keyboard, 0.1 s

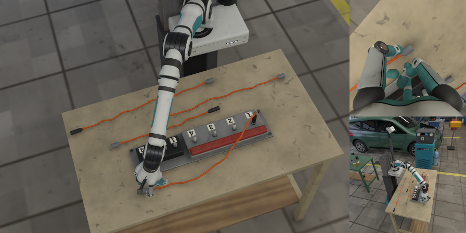R -197 1769 813, -22 97 -7, -28 0 96, 31, tips 0 -31 146, -19 6 94, 12 16 147, -12 16 147, -26 -9 108. Base. Camera 2618, -4 84 54, 100 4 0

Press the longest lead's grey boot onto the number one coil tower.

> a1 f7 s1
